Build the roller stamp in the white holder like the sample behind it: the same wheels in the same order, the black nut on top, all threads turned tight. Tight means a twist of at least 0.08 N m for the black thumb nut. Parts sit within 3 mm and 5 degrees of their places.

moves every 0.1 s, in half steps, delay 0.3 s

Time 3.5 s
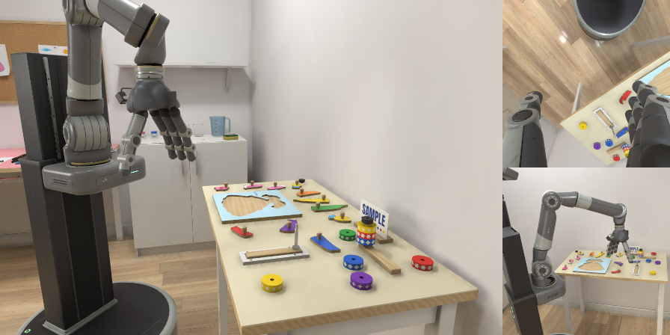C513 R446536438500600500546500589152t500408676i530590678m500590678r470590678e381439507

hold
B502500496
B508500485
B515500470
R502502496 B522499457
R499500497 B528499445
B532498438
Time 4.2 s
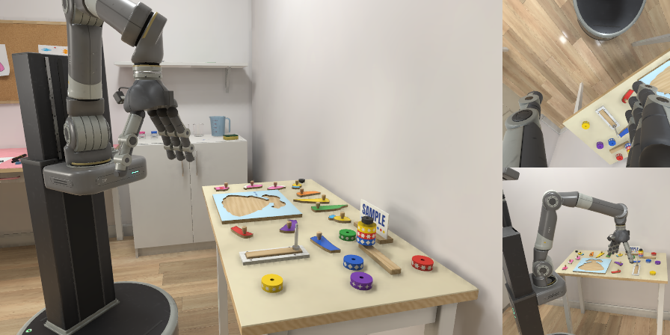C513 R444536434500600500549500587152t500408676i530590678m500590678r470590678e381439506

B535498432
R498500499 B536498430
R498500499 B536498430
B534498434
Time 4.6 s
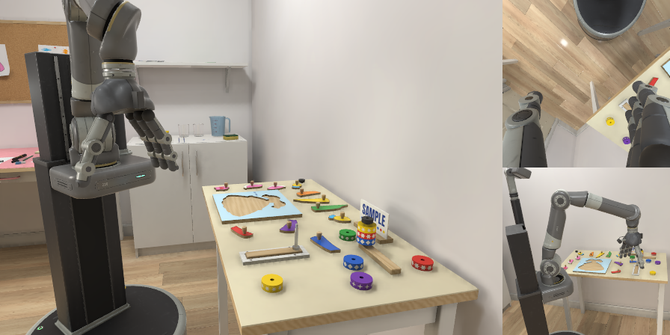C513 R435536408500600500566500576152t500408676i530590678m500590678r470590678e388439491

B530498441
B525498451
B519499464
R502500501 B512499478
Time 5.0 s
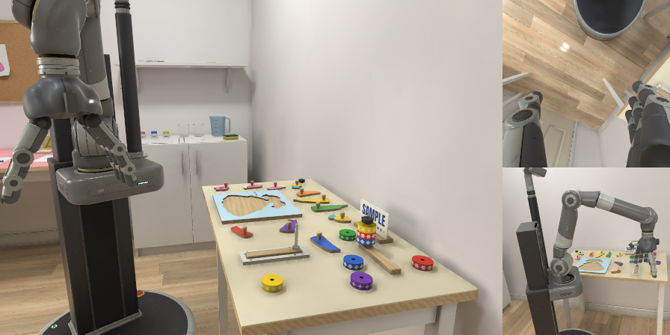C513 R421536387500600500578500562152t500408676i530590678m500590678r470590678e390439478

B505499491
R503498503 B503500505
R501498503 B506500518
B511500530
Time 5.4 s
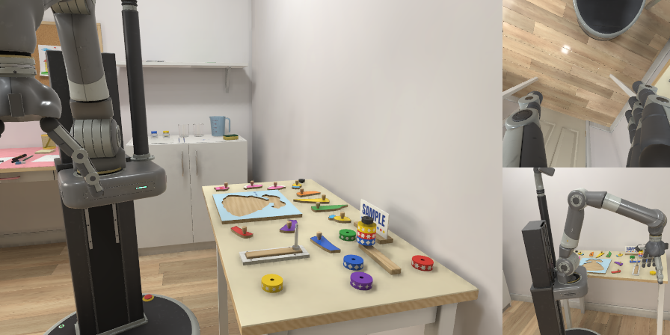C513 R413536377500600500584500554152t500408676i530590678m500590678r470590678e391439469

R503502499 B515500541
B519500552
R504500502 B522501561
B525501569
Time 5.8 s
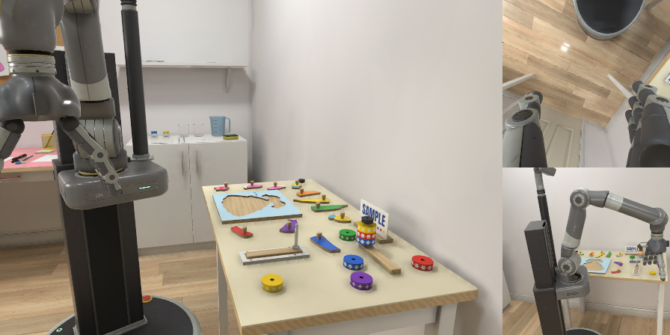C513 R423536377500600500580500559152t500408676i530590678m500590678r470590678e394439468

B527501573
B528502576
B528502578
B527502576
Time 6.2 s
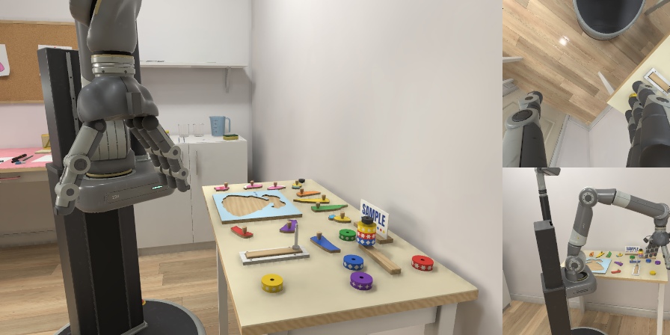C513 R454536380500600500568500574152t500408676i530590678m500590678r470590678e407439464

B526502572
B525502567
B522501559
B518501550
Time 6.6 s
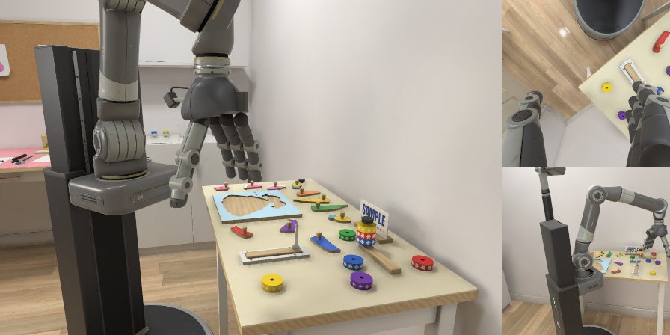C513 R490536392500600500549500587152t500408676i530590678m500590678r470590678e425439463

B515501540
R498498499 B511501528
R499500497 B506500515
hold
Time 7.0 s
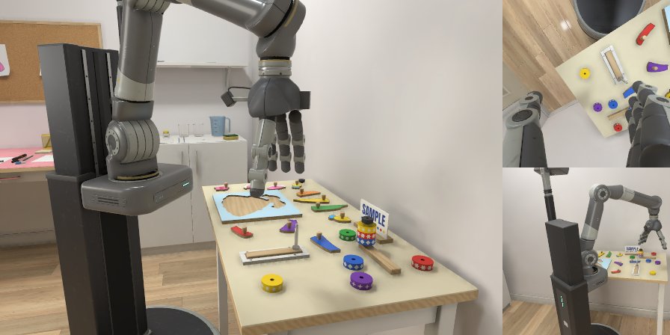C513 R514536406500600500533500594152t500408676i530590678m500590678r470590678e438439465

hold
hold
R500500500
hold
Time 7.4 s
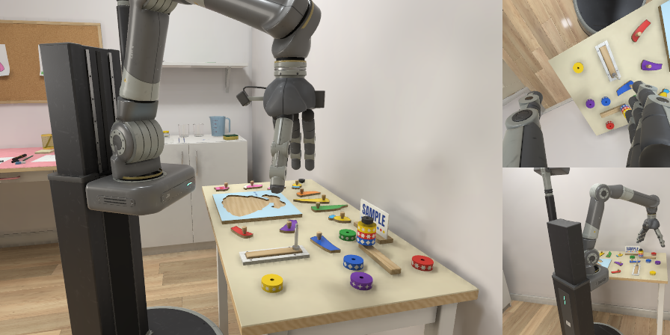C513 R519536410500600500529500596152t500408676i530590678m500590678r470590678e443439466

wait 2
Ri500501499r500501499
Ri500509496r500509496
Ri500517491r500517491
Ri500523487r500523487
Ri500519488r500519488
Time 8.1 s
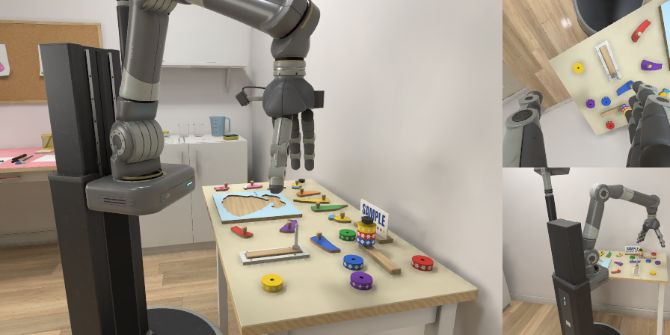C513 R519536410500600500529500596152t500408676i530590678m500590678r470590678e442439466

Ri500516489r500516489
Ri500510492r500510492
Ri500507495r500507495
Ri500505496r500505496
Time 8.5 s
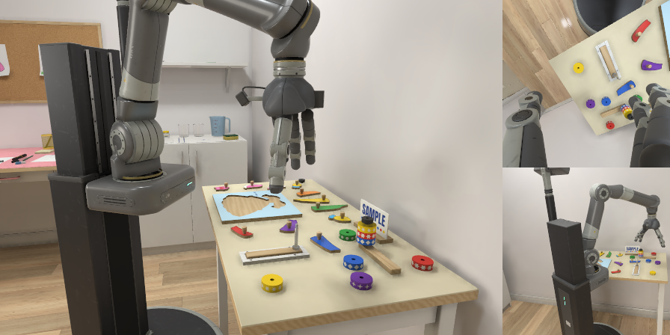C513 R519536410500600500529500596152t500407676i530611667m500590678r470611667e442439466

R502502501t500507500i500504497m500494500r500504497
R509508504t500512500m500488500
R523518508500504500500t500511500m500489500
R540532513500516500500t500510499m500490499
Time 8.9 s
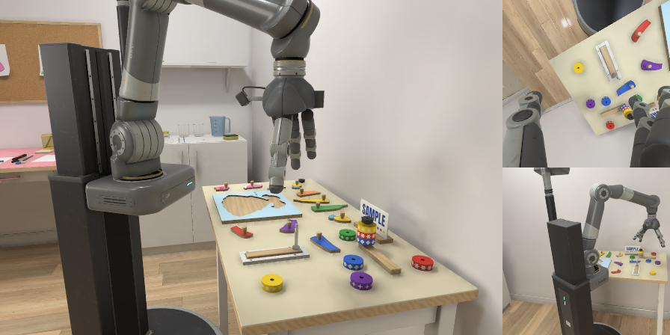C513 R519536410500600500529500596152t500407676i530623658m500590678r470623658e442439466

R553546519500530500500t500508499m500490499
R565554522500550500500t500507500m500489500
R570558524500564500500t500506500m500488500
R571562527498568499500t500507500m500488500
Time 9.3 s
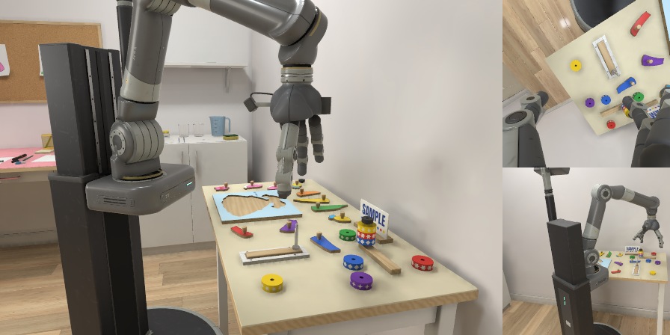C513 R524540412500600500535500594134t500420676i530625657m500577678r470625657e446440464

R571564527499568497500t500507500m500488500
R568566525499568497500t500508500m500488500
R565568522499568497500t500508499m500488500
R563572521499568497500t500509500m500488500
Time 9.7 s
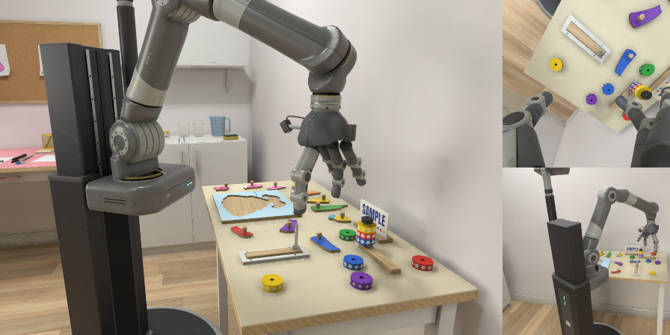C513 R541555418499600500577501564109t500429676i530625657m500561678r470625657e464448461

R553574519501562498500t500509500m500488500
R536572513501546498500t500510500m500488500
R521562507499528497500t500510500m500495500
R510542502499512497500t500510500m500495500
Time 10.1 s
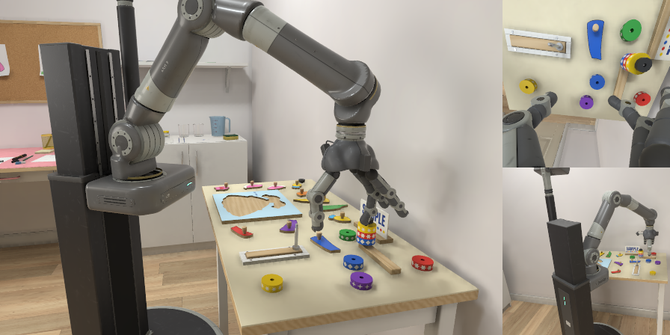C513 R553569422499600500597501523090t500436676i530625657m500549678r470625657e475455462

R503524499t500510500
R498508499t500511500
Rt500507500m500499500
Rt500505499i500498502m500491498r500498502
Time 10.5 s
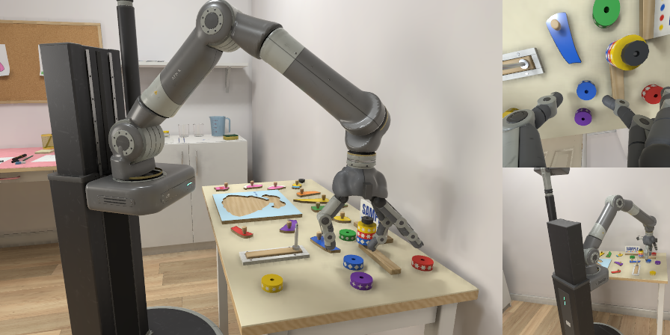C513 R559583425499600500600501499068t500448676i530625657m500539678r470625657e484462462

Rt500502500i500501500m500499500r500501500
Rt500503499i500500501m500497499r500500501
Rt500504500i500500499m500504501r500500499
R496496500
